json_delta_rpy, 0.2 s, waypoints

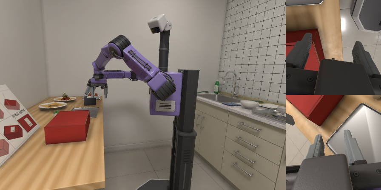R 596 -167 179, 13 78 -62, 89 -37 -28, 40. L 476 -40 177, 0 0 -100, -100 1 0, 80. Base. Camera 157 973 379, 2 -98 -18, -100 -2 3

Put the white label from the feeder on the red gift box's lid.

{"right": {"position": {"x": 0.1, "y": 1.2, "z": -0.1}, "rotation": {"roll": -0.1, "pitch": 0.1, "yaw": 0.0}}, "left": {"position": {"x": 0.1, "y": 1.2, "z": -0.1}, "rotation": {"roll": -0.1, "pitch": 0.0, "yaw": 0.0}}, "base": {"forward": -7.7, "left": 0.2, "turn_left": -2.9}}
